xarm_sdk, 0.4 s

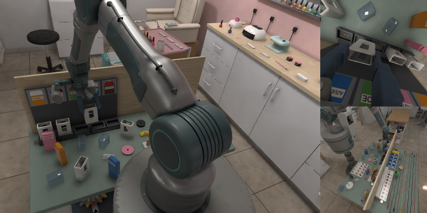R 650 -123 164, 6 -3 -100, 36 93 -1, 60. Base. Camera -98 290 878, 46 -62 -63, -74 -67 12
arm.set_servo_cartesian([650.1, -122.8, 164.0, -179.5, 3.7, 158.7])
arm.set_gripper_position(567)
base.move(0.0, 0.0, 0.0)

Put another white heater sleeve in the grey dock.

arm.set_servo_cartesian([678.8, -81.6, 130.9, -179.7, 4.2, 156.6])
arm.set_gripper_position(512)
base.move(0.1, 0.1, 0.0)
